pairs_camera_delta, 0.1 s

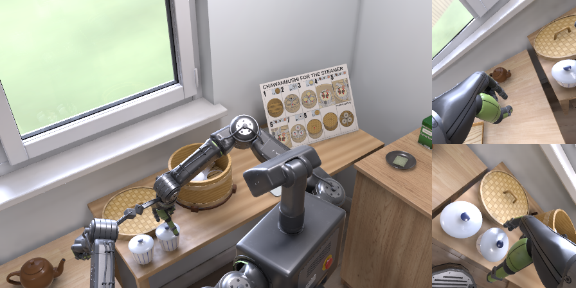R -162 269 1588, 27 83 49, -54 -29 79, 96, tips 16 -12 123, 24 105 124, 6 106 126, -10 40 66, -21 39 60. L -342 332 1375, 5 80 60, 76 36 -55, 7, tips 15 -31 124, 15 -62 126, 7 -44 74, -10 -40 66, -21 -39 59. Base. Camera 1263, -5 -80 -60

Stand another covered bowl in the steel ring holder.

R: position x=+0 y=+2 z=+2 thumb thumb_x=+0 thumb_y=+0 thumb_z=+0 index index_x=+0 index_y=+0 index_z=+0 middle middle_x=+0 middle_y=+0 middle_z=+0 ring ring_x=+0 ring_y=+0 ring_z=+0 little little_x=+0 little_y=+0 little_z=+0 | L: rotation rx=-0.1 ry=+0.0 rz=+0.1 grip=-1 thumb thumb_x=+0 thumb_y=+0 thumb_z=+0 index index_x=-1 index_y=+0 index_z=-1 middle middle_x=+0 middle_y=+0 middle_z=+0 ring ring_x=+0 ring_y=+0 ring_z=-1 little little_x=-1 little_y=+0 little_z=+0 | base forward=+0 left=+0 turn_left=+0.0
